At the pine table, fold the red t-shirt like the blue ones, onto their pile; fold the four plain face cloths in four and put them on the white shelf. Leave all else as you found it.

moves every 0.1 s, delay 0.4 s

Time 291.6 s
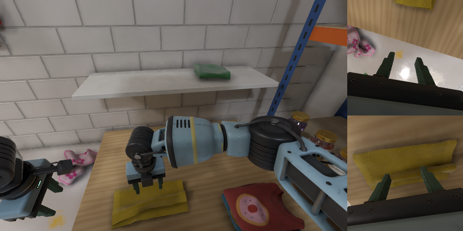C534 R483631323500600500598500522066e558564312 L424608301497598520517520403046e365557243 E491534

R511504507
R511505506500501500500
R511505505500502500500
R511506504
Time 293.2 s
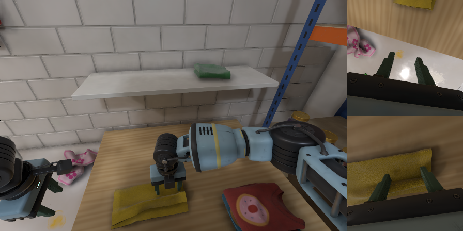C534 R499640325500600500599500517066e573567311 L424608301497598520517520403046e365557243 E491534

R501504490
R501504491
R501503495
hold
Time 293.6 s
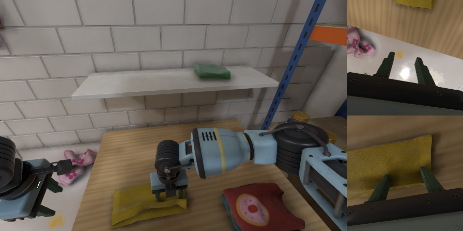C534 R500641320500600500599500517066e574568311 L424608301497598520517520403046e365557243 E491534

hold
R501501494
R503501488
R503501488
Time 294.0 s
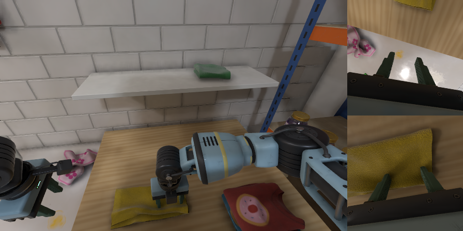C534 R501643316500600500599500517066e575569311 L424608301497598520517520403046e365557243 E491534

R501500491
R499496494
R498492497
R496487498
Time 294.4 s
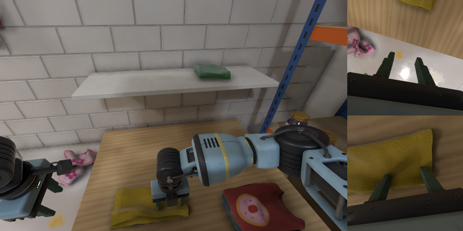C534 R501643314500600500599500517066e576569310 L424608301497598520517520403046e365557243 E491534

R494485498
R492489499
R491494501
R489497503
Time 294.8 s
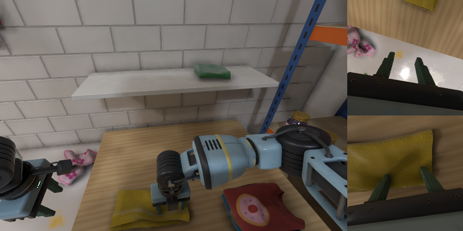C534 R501641311500600500599500517066e576569311 L424608301497598520517520403046e365557243 E491534

R486498505
R484498506
R482499508
R481499509
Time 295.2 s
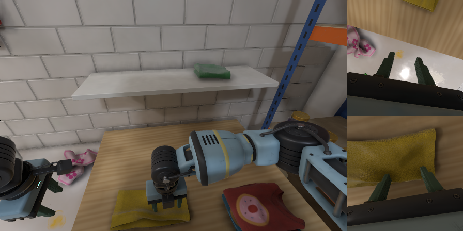C534 R498637311500600500599500517066e573567311 L424608301497598520517520403046e365557243 E491534

R481499509e481497500
R481499509
R482500508
R483502506
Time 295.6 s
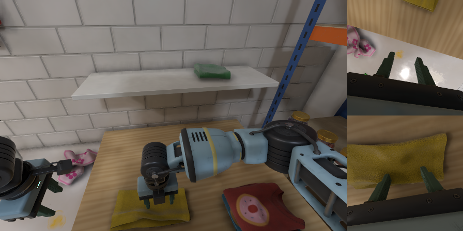C534 R491636313500600500599500517066e567567311 L424608301497598520517520403046e365557243 E491534

R485504504
R487509503
R489514502
R493512500
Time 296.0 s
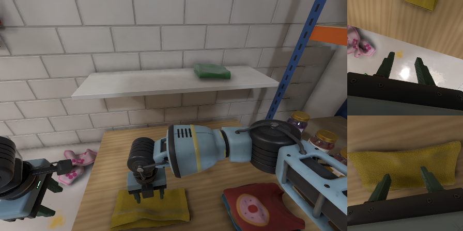C534 R483636317500600500599500517066e558566311 L424608301497598520517520403046e365557243 E491534

R497508496
R501505491
R503503486
R503502485
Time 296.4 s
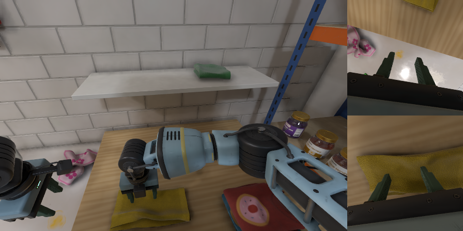C534 R477640319500600500599500517066e552569310 L424608301497598520517520403046e365557243 E491534

R503502486
R502502488
R502501489
R502501489
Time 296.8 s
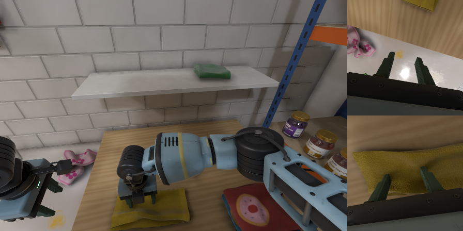C534 R477642315500600500599500517066e552570309 L424608301497598520517520403046e365557243 E491534

R502500490
R502492494
R502484499
R502481504
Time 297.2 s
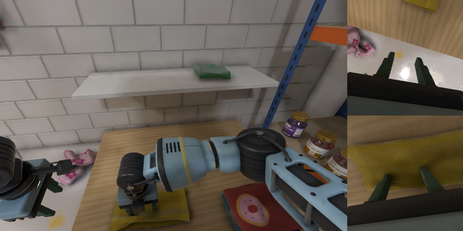C534 R478643309500600500599500517066e553571309 L424608301497598520517520403046e365557243 E491534

R504483508
R506486514
R506488521
R506493524
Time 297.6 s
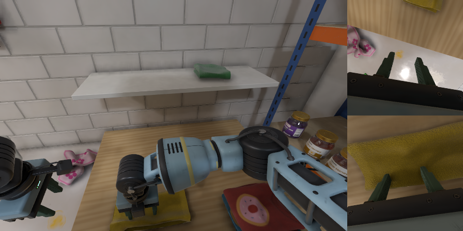C534 R479639307500600500599500517066e554569310 L424608300497598520517520403046e365557243 E491534

R506496523
R504498515
hold
hold
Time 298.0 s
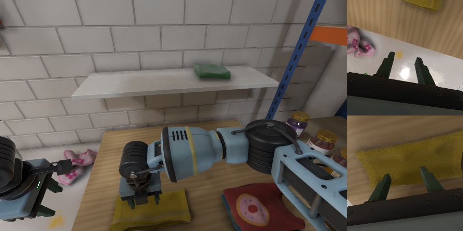C534 R481633313500600500599500517066e557566311 L424608301497598520517520403046e365557243 E491534

hold
hold
E501502
E504515
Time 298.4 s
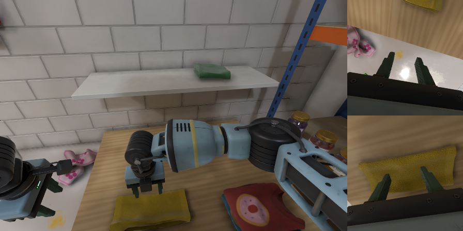C534 R483632319500600500599500517066e558565311 L424608300497598520517520403046e365557243 E491534

E509533
E512544
E510536
hold
hold
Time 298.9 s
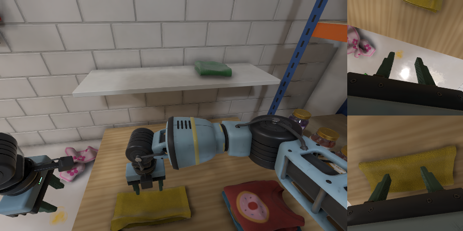C536 R483631319500600500599500516066e559564311 L425607301497598520516520403046e365557244 E492536

hold
hold
hold
hold
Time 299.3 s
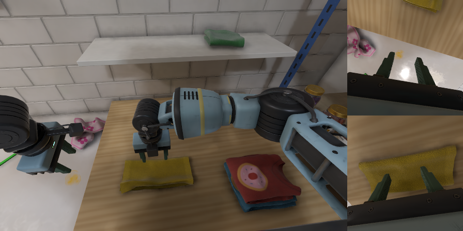C544 R487628321500600500599500512066e562561310 L428604305498598520512520403046e366554250 E494544

R500503496
R501507492500501500500
R502510490500502500500
R503512491500502500500
R502513491500502500500
R502514493500502500500
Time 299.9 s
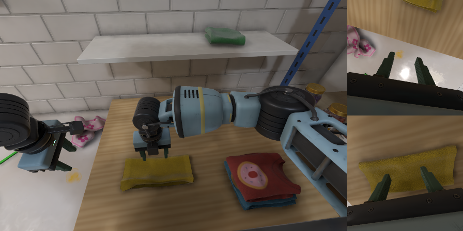C545 R487628320500600500599500512066e562561310 L428604305498598520512520403046e366553251 E494545

R501514496500502500500
R500514498
R500512500
R500510500
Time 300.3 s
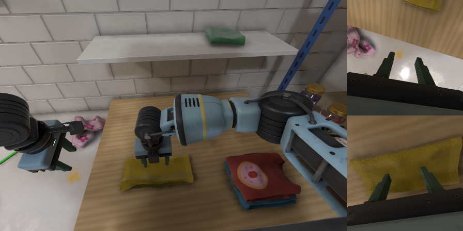C545 R488633317500600500600500510066e563564309 L428604305498598520512520403046e366553251 E494545

R500506500
R500503500
hold
hold
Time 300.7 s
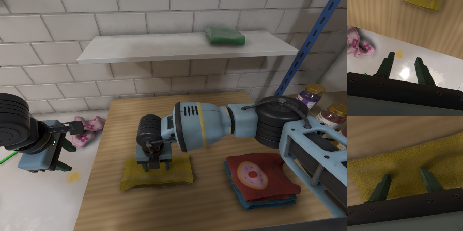C545 R488639315500600500600500507066e563567308 L428604305498598520512520403046e366553251 E494545

R500503500500500500490
R500504500500500500490
R500504500500500500490
R501503500500500500490
hold
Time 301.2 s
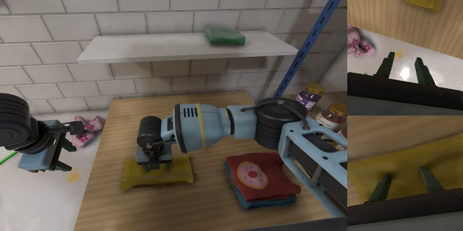C545 R488640315500600500600500507066e563568308 L428604305498598520512520403046e366553251 E494545

R501503500499500500497
hold
R500504500500500500490
hold
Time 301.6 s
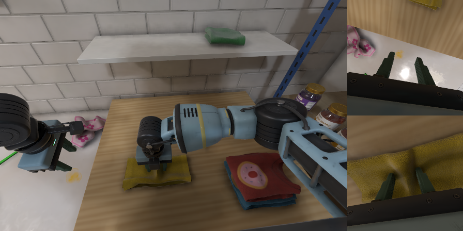C545 R488640316500600501600500507047e563568308 L428604305498598520512520403046e366553251 E494545

R501503499500500500497
hold
R501503500500500500490
hold
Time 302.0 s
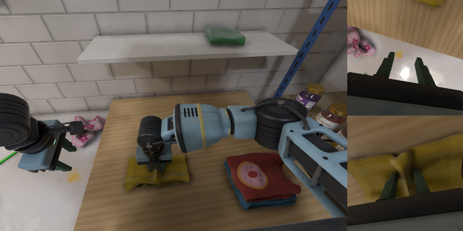C545 R488640316500600500600500507035e563568308 L428604305498598520512520403046e366553251 E494545

hold
hold
R500503500499501499490
Re498498500
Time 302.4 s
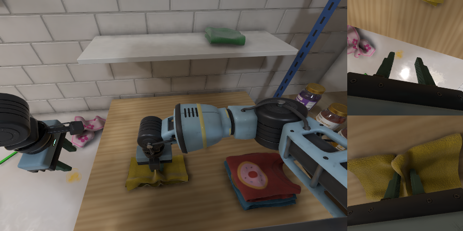C545 R488640316500600501600500508023e563568308 L428604305498598520512520403046e366553251 E494545

R500503499500500500497
hold
hold
R500503499500500500494
R500503499499500500494
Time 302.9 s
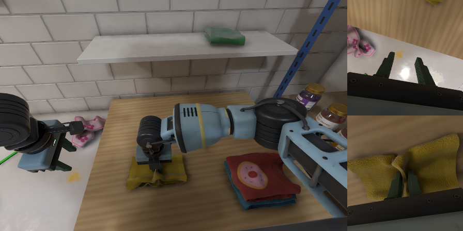C545 R488640316500600500600500507014e562568309 L428604305498598520512520403046e366553251 E494545

hold
R500502500
R500501500
hold
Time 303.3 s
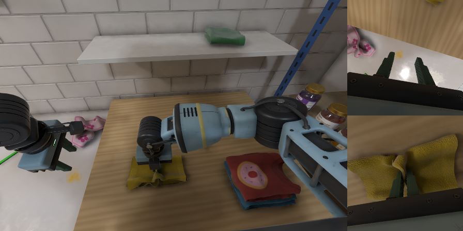C545 R488640316500600500600500507009e563567309 L428604305498598520512520403046e366553251 E494545

hold
R500495499
R500489499
R500486500
R500485501
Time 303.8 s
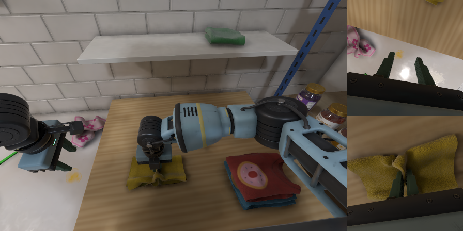C545 R488640316500600500600500507009e563567309 L428604305498598520512520403046e366553251 E494545

R500484500
R500483499
R500482500
R500481500
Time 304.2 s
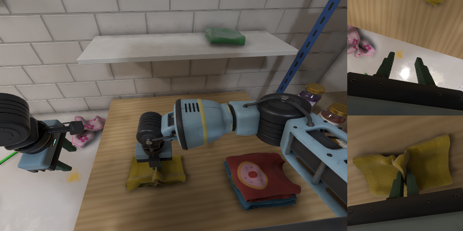C545 R488636315500600500600500507008e563565309 L428604305498598520512520403046e366553251 E494545

R500480501
R500479502
R500479502500500499500
R501478503
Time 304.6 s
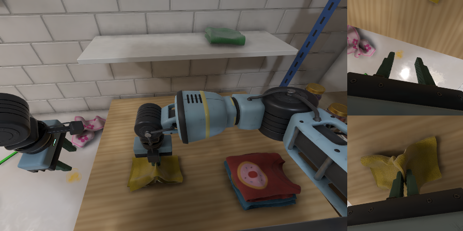C545 R488628315500600500600500507008e564561310 L428604305498598520512520403046e366553251 E494545

R500478504
R500479506
R500480506
R500481506
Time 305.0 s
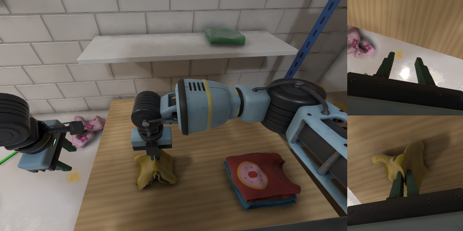C545 R488619316500600500600500507008e564557310 L428604305498598520512520403046e366553251 E494545

R501482506
R501483506
R500484506
R500486506
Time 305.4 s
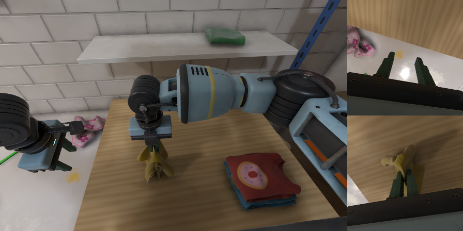C545 R488609319500600500600500507008e565552311 L428604305498598520512520403046e366553251 E494545

R500487506
R500488505
R500492503
hold
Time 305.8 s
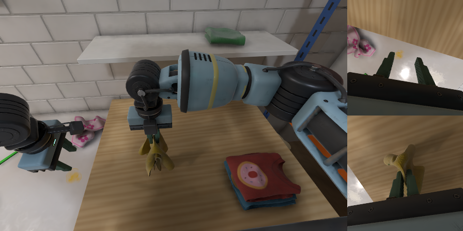C545 R488602321500600500600500507008e565548311 L428604305498598520512520403046e366553251 E494545

hold
hold
hold
hold
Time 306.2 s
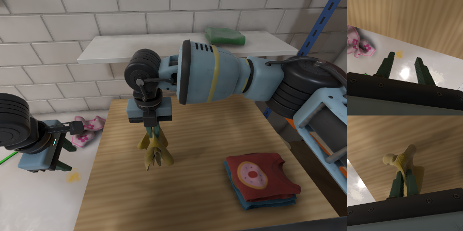C545 R488598323500600500600500507008e564545311 L428604305498598520512520403046e366553251 E494545

hold
hold
hold
hold
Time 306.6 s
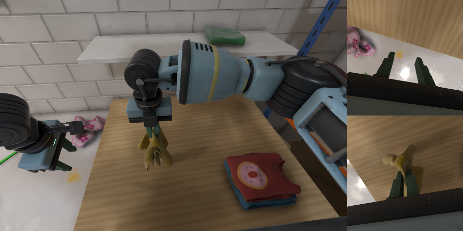C545 R488598323500600500600500507008e564545311 L428604305498598520512520403046e366553251 E494545

hold
hold
hold
hold
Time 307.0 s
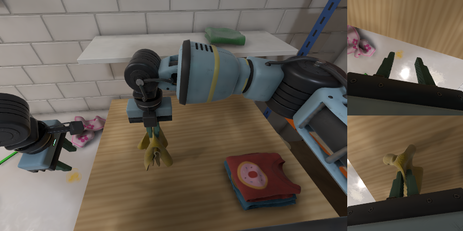C545 R488598323500600500600500507008e564545311 L428604305498598520512520403046e366553251 E494545

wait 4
R502496502500504500500 L502497504502500496500
R503491503500509500500 L504493507504500492500
R504488504501511500500 L505492508504500490500
R504489504501512500500 L506492509504501489497
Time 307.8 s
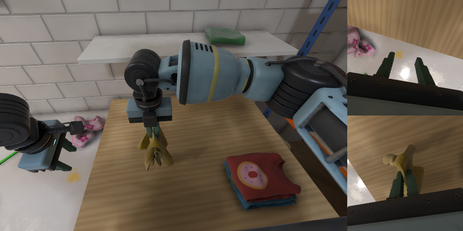C545 R488598323500600500600500507008e564545311 L428604305498598520512520403046e366553251 E494545

R504488505500512500500 L507492509505501488500
R504488505499513500500 L508491510506500488500
R505487505500514500500 L509491511506500487500
R505486506500514500500 L511490511506500486500
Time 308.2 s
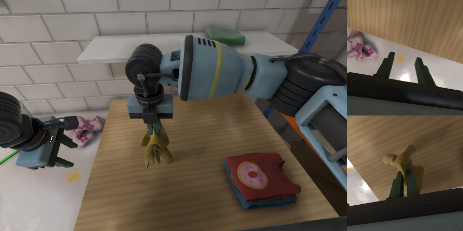C545 R489596324500600500600500498008e565544310 L429602307505597523514523404046e365553248 E494545

R505485506500515500500 L513490511506501486500
R505485506500516500500 L515490511506501485497
R506484506500517500500 L516490512507501484500e498500493
R506483507500517500500 L516490512507500484500
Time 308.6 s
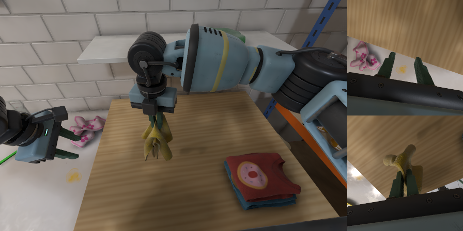C545 R491590326500600500597500477008e567541310 L433598312525592532518528406043e363554243 E494545

R506483507500517500500 L517490512507500484500
R506484506500517500500 L518491512507500483500
R506483507500518500500 L520490512508501483500
R505484507500517500500 L521490512508501484497
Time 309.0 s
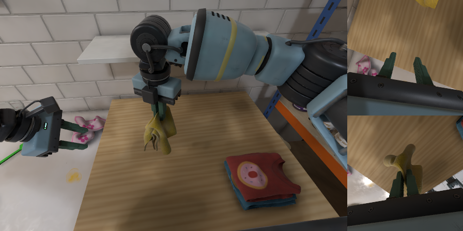C545 R494583329500600500589500455008e568537310 L439594317545580539524532408040e362555240 E494545

R505484506500517500500 L523491512507500485500
R505484506500516500500 L524491511507500485500
R505485506500515500500 L525492510507500485500
R505486505500515500500 L524493510506500486500
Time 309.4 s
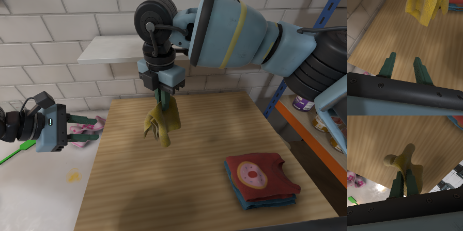C545 R496577332500600500577500436008e569533309 L446590322561565546531534411040e362557239 E494545

R505487505500514500500 L524493509505501487500e507511514
R505487505500513500500e501489497 L524493508505501488500e508511514
R504488505500512500500e500488497 L523494508506500488497e509514514
R504488504500512500500e500487496 L522495508505500488500e510515514
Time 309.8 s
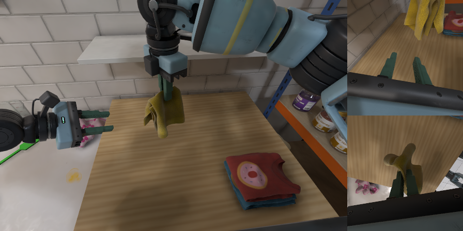C545 R499569335500600500557500418008e569529308 L457585328574541552540536415037e364562243 E494545

R504491504500512500500e500490497 L521497507504500489500e511517514
R503489504500510500500 L520495507505500491500
R502495503500506500500 L512498504503500495500
L503498501501500498500
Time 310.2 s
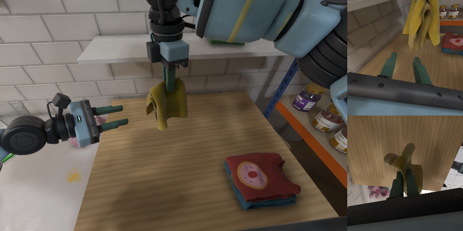C545 R501563337500600500539500408008e570525307 L468582332581522555546534418034e367567249 E494545

hold
R500500499
hold
hold
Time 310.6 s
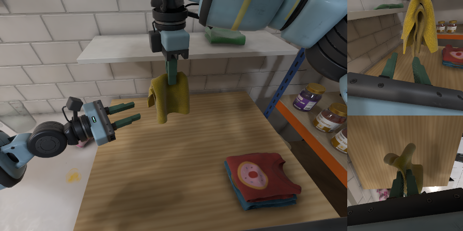C545 R502559338500600500527500404008e570521306 L475581334583509555550533420034e371573254 E494545

hold
hold
R500500500500501500500
hold
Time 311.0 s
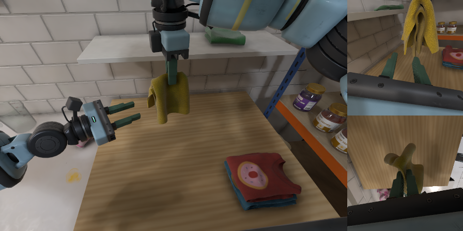C545 R502559338500600500526500403008e570521306 L475580334583508555550533420034e372573253 E494545

hold
hold
hold
L506501504500500500496
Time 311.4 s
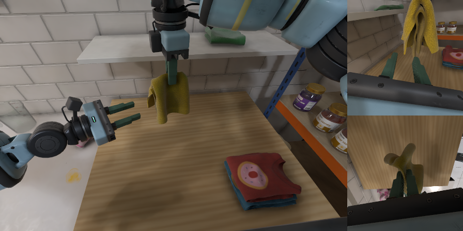C545 R502559338500600500526500403008e570521306 L475580334583508555550533420034e372573253 E494545

L511501508500501500490
L515501511
L515501512
L517501512e516516512
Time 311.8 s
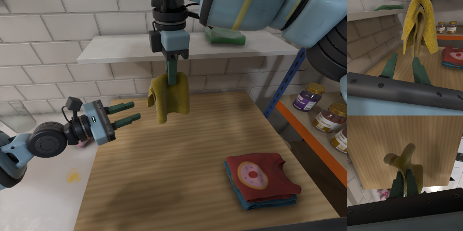C545 R502559338500600500526500403008e570521306 L476580334583508555550533420034e372573253 E494545

L516501511500499500500e517518511
L514502510
L512502508
L507500505
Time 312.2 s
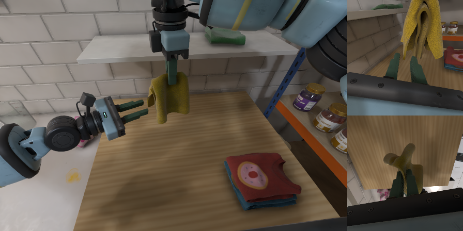C545 R502559338500600500526500403008e570521306 L482581339584508554549533419024e376575259 E494545

L502500502
hold
hold
hold
